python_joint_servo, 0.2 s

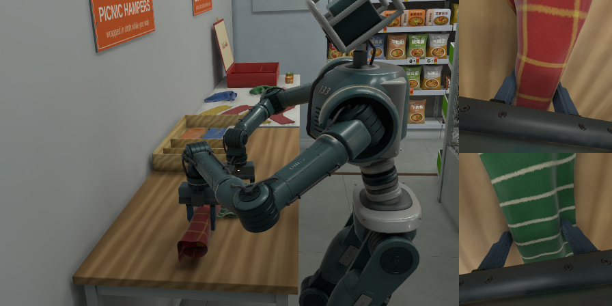R joints 68 40 -92 110 69 -81 -26, 388 -133 17, -1 1 -100, 99 14 -1, 80. L joints 59 38 -67 102 67 -97 -32, 449 162 71, 0 0 -100, -100 0 0, 49. Torso joints 419. Base. Camera 175 1332 706, 15 -93 -34, -99 -14 -4
right.servo_j([1.180, 0.690, -1.598, 1.920, 1.199, -1.414, -0.449])
right.gripper.move(0.080)
left.servo_j([1.027, 0.662, -1.168, 1.783, 1.164, -1.696, -0.558])
left.gripper.move(0.049)
torso.move(0.419)
base.move(0.000, 0.000, 0.000)

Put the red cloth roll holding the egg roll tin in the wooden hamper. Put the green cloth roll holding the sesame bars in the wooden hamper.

right.servo_j([1.179, 0.691, -1.599, 1.919, 1.197, -1.412, -0.450])
left.servo_j([1.027, 0.662, -1.167, 1.784, 1.164, -1.697, -0.557])
left.gripper.move(0.046)
